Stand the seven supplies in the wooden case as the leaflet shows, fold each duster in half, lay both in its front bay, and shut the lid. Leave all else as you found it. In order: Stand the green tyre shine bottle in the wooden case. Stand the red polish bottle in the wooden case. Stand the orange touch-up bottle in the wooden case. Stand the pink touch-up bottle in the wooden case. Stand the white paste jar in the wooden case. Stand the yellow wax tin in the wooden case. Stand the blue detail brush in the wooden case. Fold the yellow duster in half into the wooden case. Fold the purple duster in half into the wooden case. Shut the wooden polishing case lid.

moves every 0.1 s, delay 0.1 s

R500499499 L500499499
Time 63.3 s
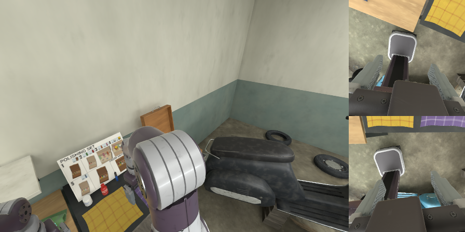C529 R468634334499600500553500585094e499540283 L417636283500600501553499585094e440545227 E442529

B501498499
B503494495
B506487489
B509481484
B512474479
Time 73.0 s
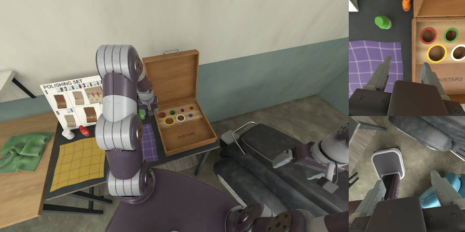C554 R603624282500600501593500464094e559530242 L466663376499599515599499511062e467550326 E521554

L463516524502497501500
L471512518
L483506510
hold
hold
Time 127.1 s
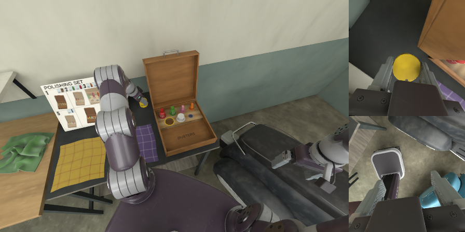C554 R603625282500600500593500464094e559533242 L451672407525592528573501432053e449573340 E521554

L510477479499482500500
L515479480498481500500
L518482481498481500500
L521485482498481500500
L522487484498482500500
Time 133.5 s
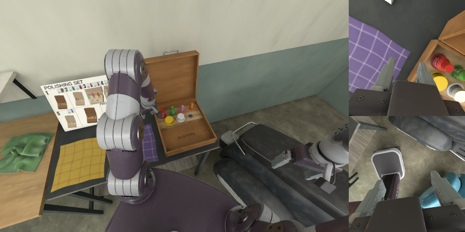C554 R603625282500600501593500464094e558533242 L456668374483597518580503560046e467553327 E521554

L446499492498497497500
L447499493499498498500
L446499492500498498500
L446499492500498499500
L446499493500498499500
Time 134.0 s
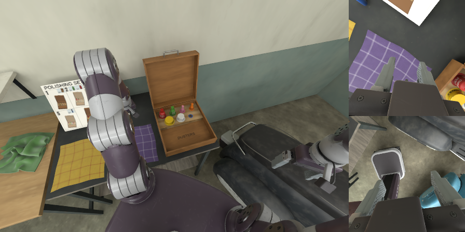C554 R603625282500600501593500464094e558533242 L431668371487598515578501563046e452553326 E521554

L446499493500498500500
L446500493500498500500
L446501492499498499500
L447503493
L450505493499499500500
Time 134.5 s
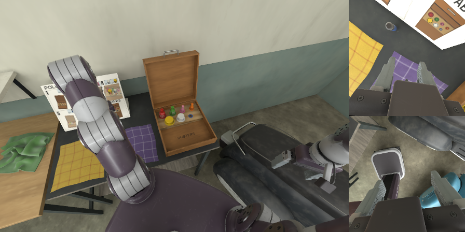C554 R603625282500600501593500464094e559533242 L401669368489598514576499565046e433559323 E521554

L460509494
L471511495
L485508497
L495502499
L500499499
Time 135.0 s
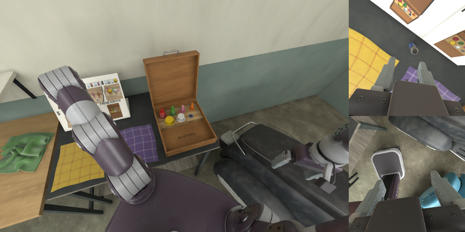C554 R603625282500600501593500464094e559533242 L388673366489599513576500565046e425564323 E521554

hold
hold
hold
hold
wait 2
L500504510
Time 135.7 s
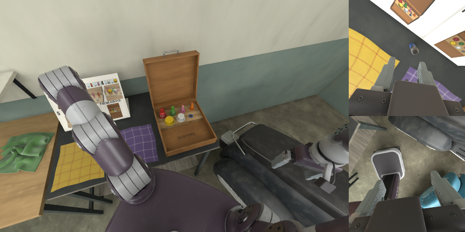C554 R603625282500600501593500464094e559533242 L388673366489598513576500565046e425565323 E521554

L499511520
L497522519
L496531512
L496531506
L497524503
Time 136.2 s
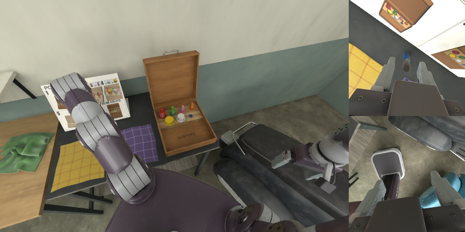C554 R603625282500600501593500464094e559533242 L387684373489599513576500565046e423574328 E521554

L499512501
hold
hold
L500499499500500500466
L500499499
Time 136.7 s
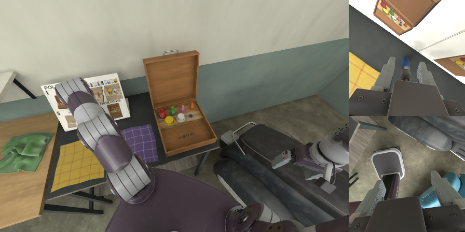C554 R603625282500600501593500464094e559533242 L386688374489599513576500565026e421580331 E521554

hold
hold
L502497498
L506489492
L513480486
L526475483
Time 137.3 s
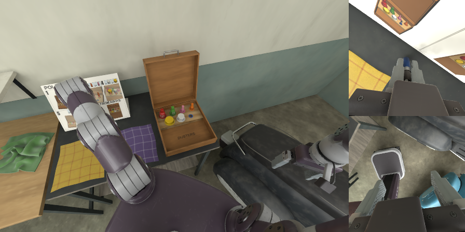C554 R603625282500600500593500464094e559533242 L387687373489599513576500565016e422578330 E521554

L539475484500502500500
L550479487499505499500
L555484491499508499500
L556489495498510498500
L557492497498511498500
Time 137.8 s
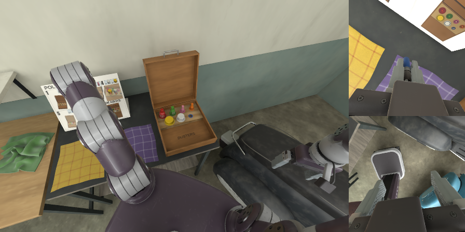C554 R603625282500600500593500464094e558533242 L409676366489598514581500559015e437560326 E521554

L557492500498512498500
L558492501498512498500
L558492503498513499500
L558492504499514499500
L558492506500514499500
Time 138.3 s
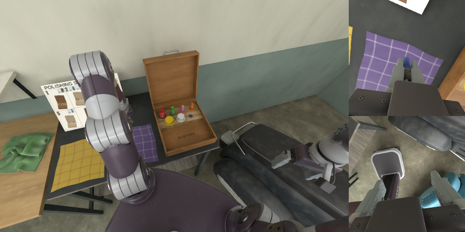C554 R603625282500600500593500464094e558533242 L435672366493599512590501543015e450555327 E521554

L557493507500514499500
L557493508501515499500
L557492509501515499500
L556491510502515499500
L556492512502515499500
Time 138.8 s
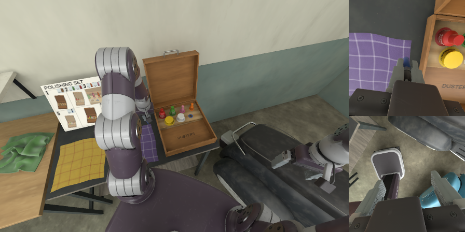C554 R603625282500600500593500464094e558533242 L464669370496599514598501519015e467552327 E521554

L556492513502515499500
L556492514501515499500
L556492516501514499500
L555492517501513499500
L554492519501513499500
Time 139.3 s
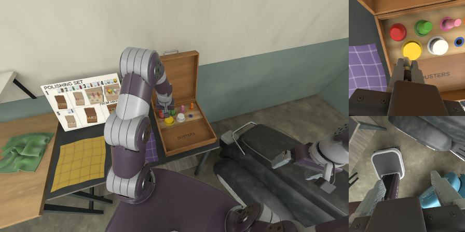C554 R603625282500600500593500464094e558533242 L493665377500599517600501493015e482553327 E521554

L554492520500512499500
L553496521500511499500
L551501522500510499500
L546513520501508499500
L537524516501505499500
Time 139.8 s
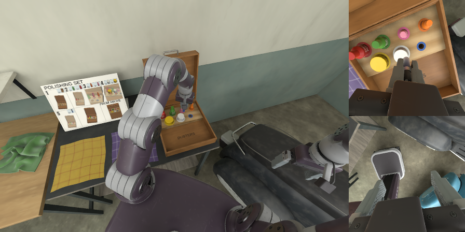C554 R602625282500600501593500464094e558533242 L520663387503599516596501473015e495561330 E521554

L523528509
L511524504
L503514501501501499500
hold
L499500499
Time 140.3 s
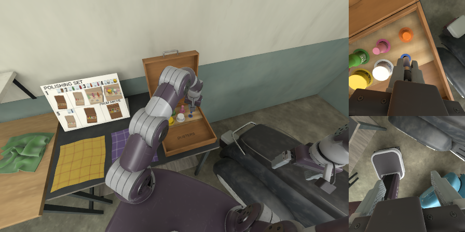C554 R602625282500600501593500464094e558533242 L531674392505599516595501468015e502573335 E521554

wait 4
L499499499
hold
hold
L499499500
hold
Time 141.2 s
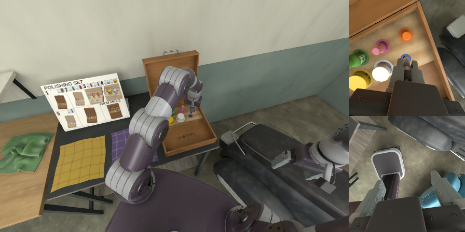C554 R602625282500600501593500464094e558533242 L531675392505598517595500468015e502573336 E521554

L498502497
L497509493499500500500
L497512492
L498511495
L499509498
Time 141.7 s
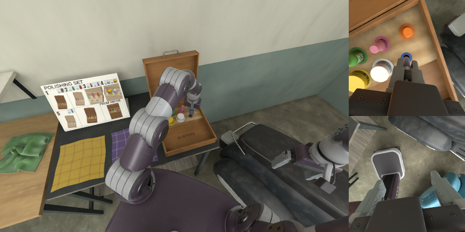C554 R602625282500600501593500464094e558533242 L530679390505599516595500468015e502574336 E521554

L500510499
L499508499
hold
hold
hold
L500504499
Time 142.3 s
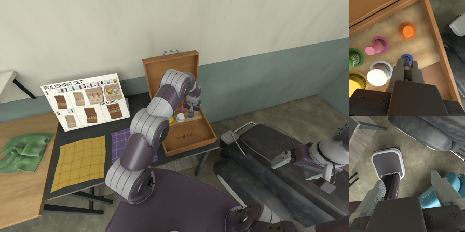C554 R602625282500600501593500464094e558533242 L530682390505599516595500468015e502577337 E521554

L500508499
L500509500
L500507500500500500510
L500503499500500500508
hold
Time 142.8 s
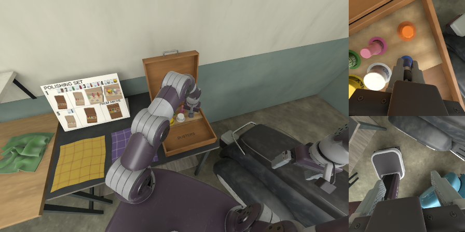C554 R602625282500600501593500464094e558533242 L530686390505599515595500468026e503580338 E521554

hold
L499497499
L499487499
L499475499
L499464500
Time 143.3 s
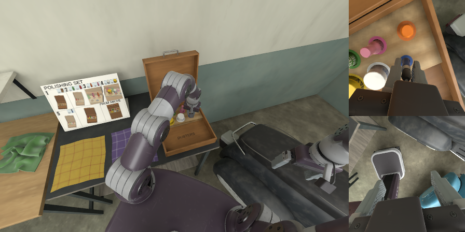C554 R602625282500600500593500464094e558533242 L530683389505599516595500468023e502576336 E521554

L499459498
L496464489
R498500501500500500466 L493473479
R493506507 L490483470499503500500
R487513515e509497511 L489491467499506501500e496487490
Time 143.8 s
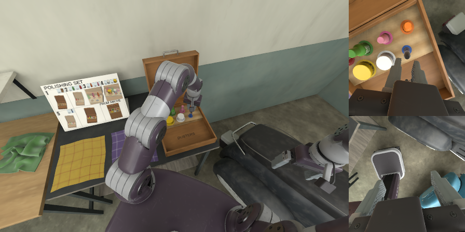C554 R602625282500600500593500464089e558533242 L529667386505599516595500468023e500565331 E521554

R481520523500498500500e507497509 L492496474499511501500e496485488
R478524527501495500500 L495498484499516502500
R479522525501490500500 L496499490499519502500
R483517520501484500500 L497499492498519502500
R486513515501481500500 L497499491498519502500
